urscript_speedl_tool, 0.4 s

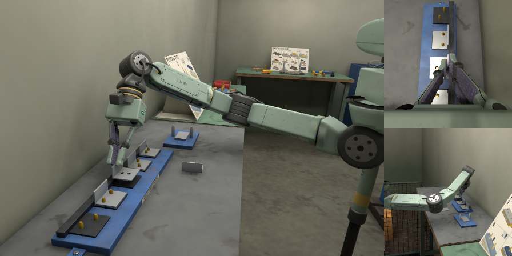R -169 291 621, -10 82 -56, -98 0 18, 2. Camera 364, 1 32 95, 100 -3 0

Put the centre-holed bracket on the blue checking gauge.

speedl(in_tool([-0.014, -0.001, 0.021, 0.00, 0.00, 0.00]), a=5)
rq_move(254)
